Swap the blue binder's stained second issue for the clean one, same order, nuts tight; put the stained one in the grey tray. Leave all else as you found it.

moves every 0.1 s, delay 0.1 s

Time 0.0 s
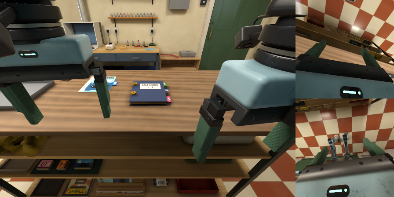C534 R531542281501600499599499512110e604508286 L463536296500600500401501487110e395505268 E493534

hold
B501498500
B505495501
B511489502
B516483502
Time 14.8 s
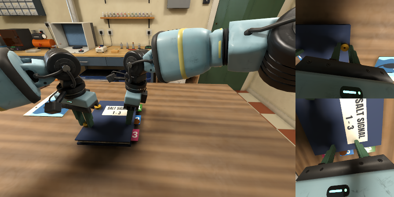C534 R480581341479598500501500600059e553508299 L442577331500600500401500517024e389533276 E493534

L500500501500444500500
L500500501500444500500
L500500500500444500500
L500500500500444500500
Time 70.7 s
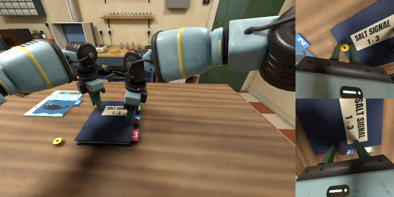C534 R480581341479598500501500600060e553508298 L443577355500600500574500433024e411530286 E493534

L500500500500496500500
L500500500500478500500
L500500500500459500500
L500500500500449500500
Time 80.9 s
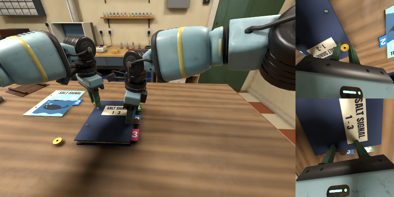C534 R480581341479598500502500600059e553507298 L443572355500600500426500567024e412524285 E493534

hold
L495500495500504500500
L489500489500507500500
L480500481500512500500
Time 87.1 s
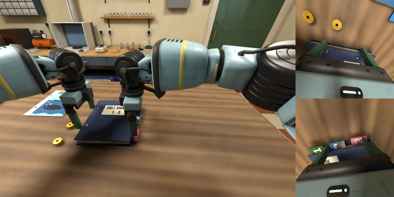C534 R487581335502600499496499400103e556520304 L436579343500600500503500600104e395526278 E493534

R496490500 L505490500
R496491500 L505491500
R496492500 L505492500
R496494499 L505494499
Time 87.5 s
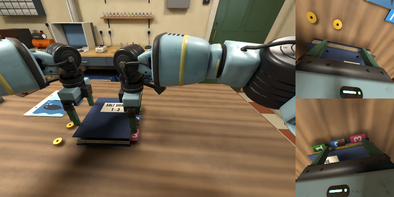C534 R487578335502600499496499400103e556519303 L436576343500600500503500600104e395525278 E493534

R496496499
R496498500
hold
hold
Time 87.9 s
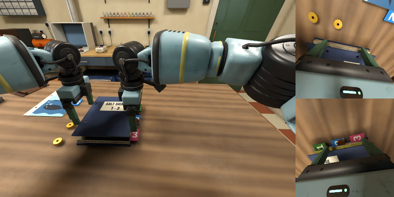C534 R487577335502600499496499400103e556518303 L436575343500600500503500600104e396524278 E493534

R500499499 L509498499
R506499497 L514498497
R514499495 L523498495
R521498493 L530499493
R527498492 L536499491
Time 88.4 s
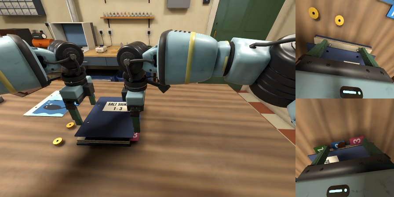C534 R493577333502600499496499400103e564518303 L442574342500600500503500600104e398524280 E493534

R531499492e536495495 L539499490
R533499491 L541498490
R533498491 L541498490
R533499491 L541499490
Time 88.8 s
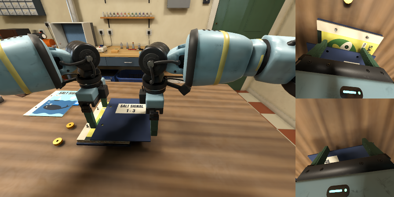C534 R507576329501600499497500400103e579516300 L456574338500600500502500600104e405523282 E493534

R533499491 L541499490
R533499491 L541499490
R533498491e533501487 L541498490
R533498491e532500485 L541498490
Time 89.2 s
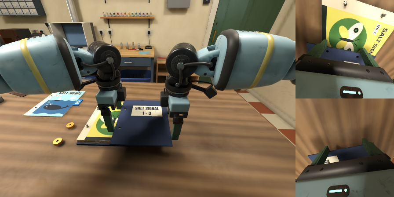C534 R522576325501600499497500400103e594517295 L471574334500600499502501600104e414522285 E493534

R533499491e532502484 L540499490
R533499491e531503483 L540499489
R532499491 L540500490
R529502492 L536502491
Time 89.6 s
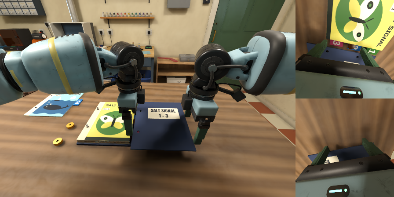C534 R538576321501600499497499400104e608518288 L487574330500600500502500600104e425521288 E493534

R524506494 L531506492
R516512496 L523512494
R508517498 L515517496
R502519499 L509519497
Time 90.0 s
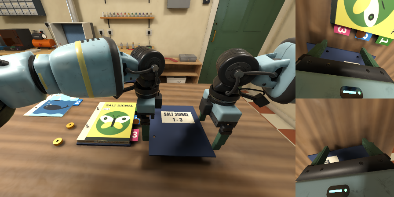C534 R548580319501600499497499400104e615522284 L497578328500600500502500600104e431523289 E493534

R499518500 L506518498
R498515500 L505514498
R497511501 L504510498
R497506501 L504506498
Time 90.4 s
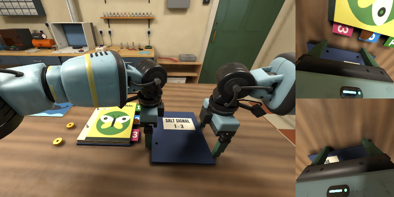C534 R548587318501600499497499400104e616525284 L498585328500600500502500600104e431526290 E493534

R497503501 L504504499
hold
hold
R498502501 L503502499
